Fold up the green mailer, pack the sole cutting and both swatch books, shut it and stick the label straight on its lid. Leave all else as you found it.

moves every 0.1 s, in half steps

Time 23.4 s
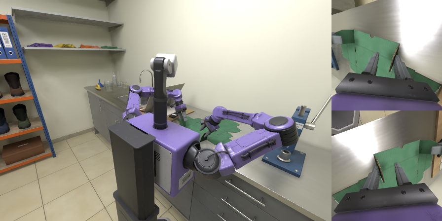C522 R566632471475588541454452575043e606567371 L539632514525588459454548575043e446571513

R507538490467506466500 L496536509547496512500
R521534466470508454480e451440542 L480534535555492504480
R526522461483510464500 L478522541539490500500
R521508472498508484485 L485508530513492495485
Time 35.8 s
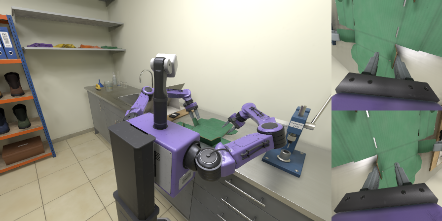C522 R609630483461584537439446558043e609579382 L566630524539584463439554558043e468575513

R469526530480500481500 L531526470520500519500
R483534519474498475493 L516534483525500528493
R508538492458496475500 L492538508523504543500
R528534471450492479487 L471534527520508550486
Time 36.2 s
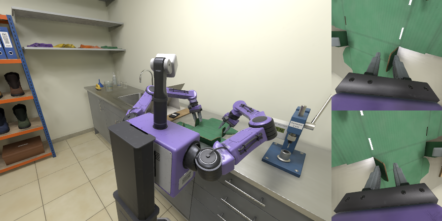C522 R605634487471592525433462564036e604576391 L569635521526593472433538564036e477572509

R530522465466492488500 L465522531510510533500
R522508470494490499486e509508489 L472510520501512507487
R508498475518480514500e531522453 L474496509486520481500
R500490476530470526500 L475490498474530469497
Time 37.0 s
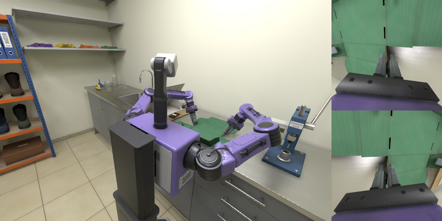C522 R608636479459588524420453538013e609581384 L561636523526588460457547577012e470577513

R497496471555434484500 L470496494518570444497e425538527
R501502472569432477492 L472502499525570432493e410548527
R505508474581422470500 L473508506530580419500e407560523
R507508475589406460500 L474508509541592411500e418572519
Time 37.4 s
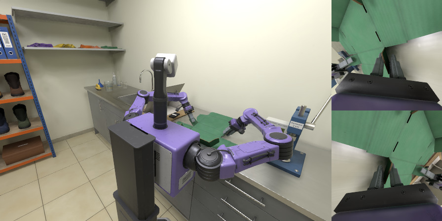C522 R607635476456580541412454495021e613588371 L559635522543580458502546589021e456584517

R510508478589392449500 L478508510551608411500
R507510483585384439500e507564475 L483508510562614416500
R494506493576396430500e504552476 L493506495569602425500
R487506494570418424500 L495508487577582433500
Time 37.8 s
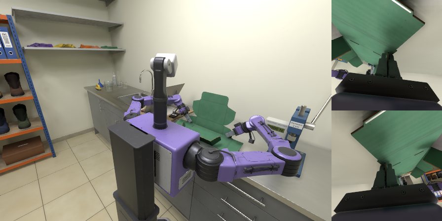C522 R609636472451571551421489440008e615598363 L555636524554570453557511582008e447594519

R482502492565438419500 L493504480582562437500
R477500492562450418500 L492502477583550440500
R479500493553462427500 L493500480574538449500
R482502497541472439500 L496502483561528459500
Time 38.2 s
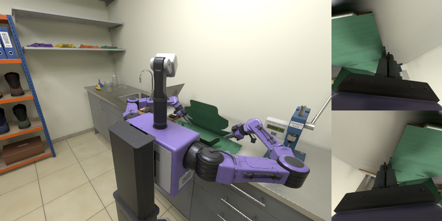C522 R607637470464569563456547423007e614601353 L553637522564569466575454548007e437597517

R487502501529482458500 L499504487542518473500
R490500502514492478500 L502502490522508485500
R498500506488508519500 L507500499481492514500
R506498511461524559500e508496556 L513500506441476540500
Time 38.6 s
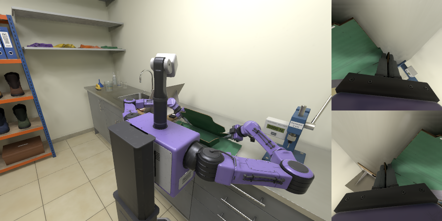C522 R606637470470567568469560426007e614602349 L553637521569567473572440535007e433598516

R512498518439540587500e508488582 L517500512413462560500e591482516
R514498519428552595500e509482589 L520500513404448572500e599480512
R506496516424574591500e502470571 L517496507408426576500e576472507
R497492512420590579505e499458548 L513494499420408579504e552462501
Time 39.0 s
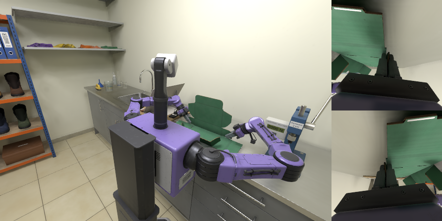C522 R609637472452570553432509427007e615600361 L555637524555570454571491570007e446595518

R491494511417592556500e496448549 L510494491443408582500e550448495
R490496509418586534500 L508498491464416583500e554438491
R486496507431592509500 L507496488487418566500e532430487
R481494505445606487500 L505494485506416551497e503426484
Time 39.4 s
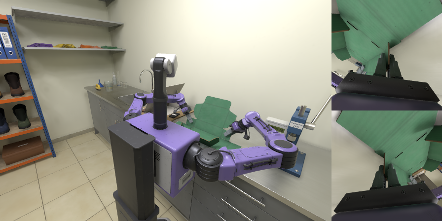C522 R607637474458580542410467473012e614591368 L557637522543580458525534591011e453586518

R471490503454620469496 L502492481520416535500
R466488503460626461500e454370541 L498490480524424526500
R469494511462628457500e430364585 L500494485522438520500
R477498518462630457500e401370627 L504498491515450515500
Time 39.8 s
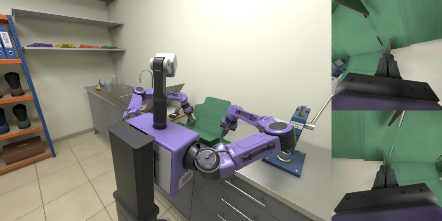C522 R602635474494593536407482532008e608572373 L557635519541590483484526595008e452575514

R481500524460630457500e374390661 L503500493512462512500
R486502527461630455500e351426684 L502500494509470508500
R490504528459630454496e341478693 L502498496508478508500
R492504529463624456497e346528684 L503498497506482507500
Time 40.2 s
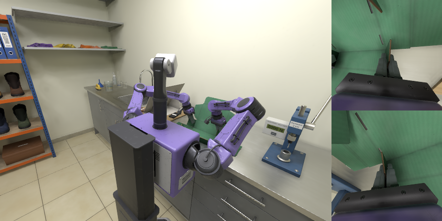C522 R599635478535594498458517589007e587557400 L557635518537593498461518590009e455568512

R493502525473592467500 L503500497506484507500
R492500518487554479500 L502502496506482507500
hold
hold
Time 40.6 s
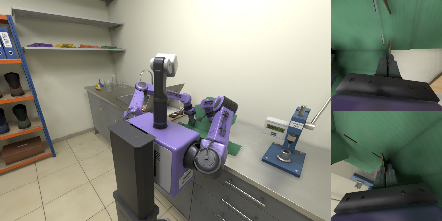C522 R598636481543585471498533595007e572563417 L558635518533594504452513587008e457565510

R498498499502504501505
hold
R499502502501502503497
hold
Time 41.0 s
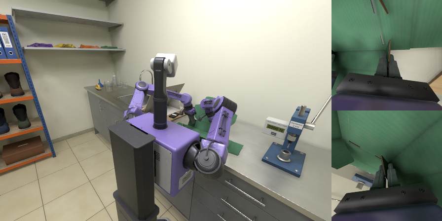C522 R598636481543586471500532595010e572564417 L558635517533594504451513586008e458565509

R501500498500500500497
hold
hold
hold
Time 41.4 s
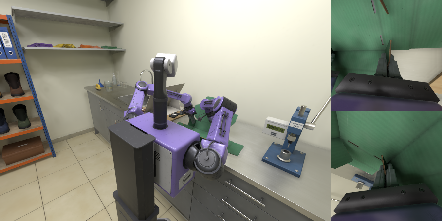C522 R598636481542586471499532595008e572564417 L558635517534594504452513586008e458565509

R507498488512464512500 L505500493513460514500
R510496478526426526500e594446384 L513500486526422526500
R512494468536392537500e638454331 L522498479538388538500
R514494462543378542500e658498307 L528500480543376542500
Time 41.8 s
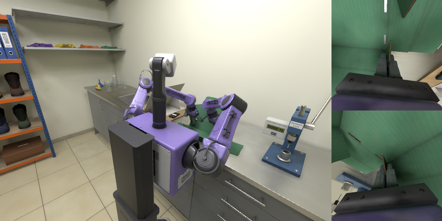C522 R598636480541590485477526594008e582558405 L558635516524596516433504574009e470555501

R517498470543374542500e653548307 L532504487545372543500
R520500478541380542500e633584324 L533506495544378539500
R516502487531410529504e592582374 L524506495534410528500
R512502492521444518500 L516502494
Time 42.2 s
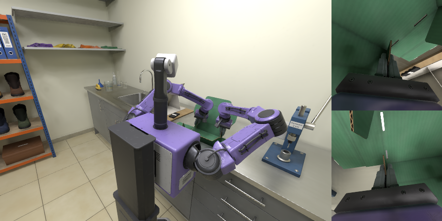C522 R602635475510595528418492556009e604566378 L564636514476588540405470507008e500556480

L505500493507482503500
hold
hold
hold
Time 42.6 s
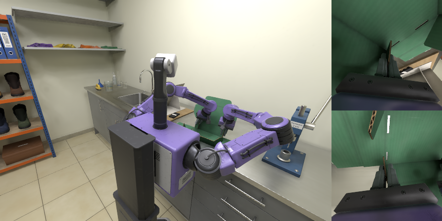C522 R602635475504594533412487546011e607570373 L564636513471587541405469499007e503557477

hold
R503502499500500500503 L503500499502496501500
L502500501500500500500
R500500500500498500494 L492498503490532489500
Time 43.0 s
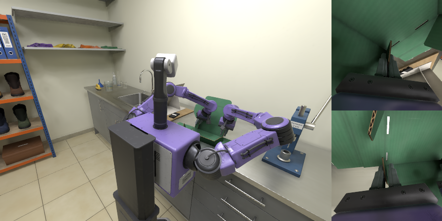C522 R602635474504594533412487546014e607570373 L564636513471586541405469498007e503558477

R500500500500500500500 L482496507475572476500e390448572
R500500500498502499504 L473494508465604465500e333452615
R495498502496506498528 L469494511461620459497e306490641
R492494499497510497500 L473494512461622459500e307538645
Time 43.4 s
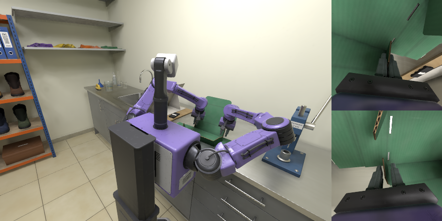C522 R603635474504594533412488547036e607570374 L561635515501594533411486544007e483551491

R491484492497512497500 L478496516465612461500
R481456474501510492500 L486498513475580472500
R469430461505510489500
R451416462493514495500e469444480 L497498503
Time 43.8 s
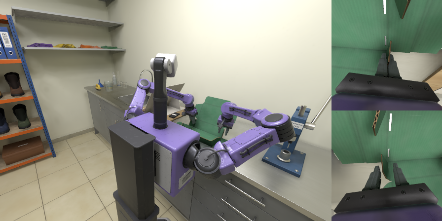C522 R600630472510594532415491552036e605565371 L558635517529595510443509581006e461561507

R438420473476522505504e457440523 L498496499499506497500
R425446498458528517500 L500498500
R419476522448530525500
R421520536455524524500
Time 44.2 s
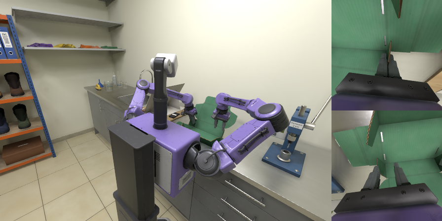C522 R590620469508599515423496563040e598556378 L558635517531595509445510583006e460561507

R434558537468516519500
R455596528483508510500e489534576
R473616517e505544554 L502498496502500501529
R487610510e514544534 L499496497
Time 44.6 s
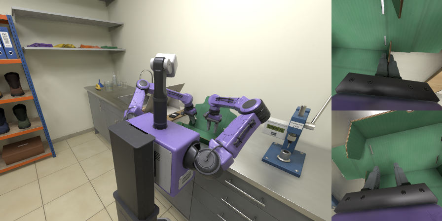C522 R581629474501600500428500569040e593559393 L558635517531595508445511583006e460561507

R494590504 L497494497
R497564501 L493490497
R498544499 L485480494500500500503
R498524499 L462452486503496497500
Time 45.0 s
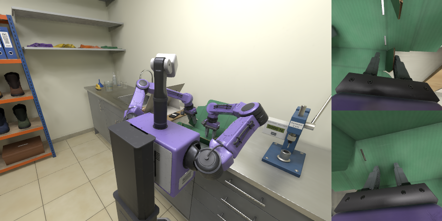C522 R580644475500600500428500569040e595564396 L557633516531595509445510583038e459561507

L435426483506492496510
L408424495495482511500e421474481
L391442514478476530506e445484487
L387480539467472542500e470502498
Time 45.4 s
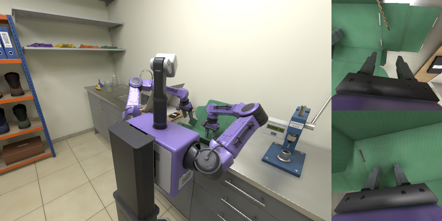C522 R580644475500600501428500569039e595564396 L545623515527596510439509578054e448557504

L392518554464476543500e485514509
L407564560470482533500e484532521
L425594557e482542527
L449582541e484536521
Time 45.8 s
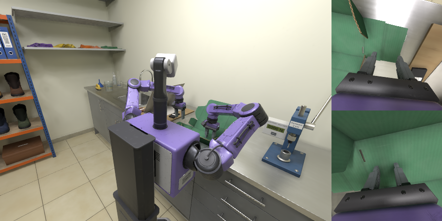C522 R580644475500600500428500569039e595564396 L530629523508600495429509569054e445560506

L473552523e490522513
Le496510505
hold
hold
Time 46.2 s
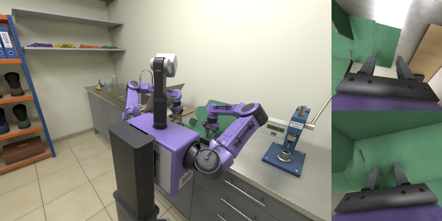C522 R580644475500600500428500569039e595564396 L526635526507600494428509569054e443563508

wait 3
L501500503
L503500503
hold
hold
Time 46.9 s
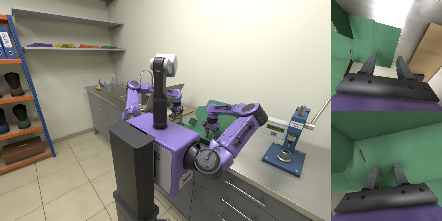C522 R580644475500600500428500569039e595564396 L526635526507600494428509569054e443563508

hold
hold
L493530497499500502500
R500508500 L487556494
R494508498 L485564494
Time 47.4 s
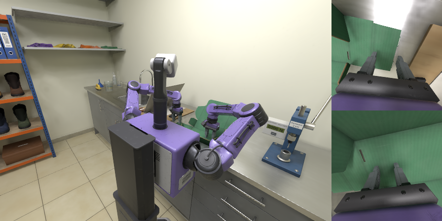C522 R580644475500600500428500569039e595564396 L525640526506600494428509569054e443564508

R492508494 L493550495
R490508493 L504528491
L513514486
L513504486
